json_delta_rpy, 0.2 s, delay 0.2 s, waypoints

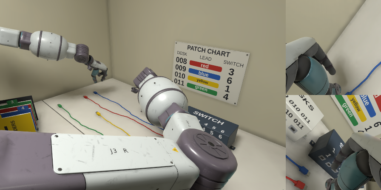R 756 146 120, 15 -35 -93, 96 27 5, 13, tips 21 34 153, 23 81 155, 9 54 93. L 595 761 130, -4 36 -93, -98 -19 -3, 13, tips 21 -35 153, 23 -82 155, 8 -55 93. Base. Camera 246 -437 611, 45 78 -44, 87 -50 1

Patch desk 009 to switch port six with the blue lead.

{"right": {"position": {"x": 8.9, "y": 31.4, "z": -37.4}, "rotation": {"roll": -2.9, "pitch": -1.0, "yaw": 2.2}, "grip": 0.12, "thumb": {"thumb_x": 0.3, "thumb_y": -0.5, "thumb_z": 0.3}, "index": {"index_x": -0.1, "index_y": 0.4, "index_z": 0.1}, "middle": {"middle_x": 0.0, "middle_y": 0.0, "middle_z": 0.4}}, "left": {"position": {"x": -9.9, "y": 54.1, "z": -50.0}, "rotation": {"roll": 2.1, "pitch": -0.2, "yaw": 1.4}, "thumb": {"thumb_x": 0.0, "thumb_y": 0.5, "thumb_z": 0.1}, "index": {"index_x": -0.4, "index_y": -0.4, "index_z": -0.3}, "middle": {"middle_x": -0.3, "middle_y": 0.1, "middle_z": 0.2}}, "base": {"forward": -0.1, "left": 0.0, "turn_left": 0.0}}
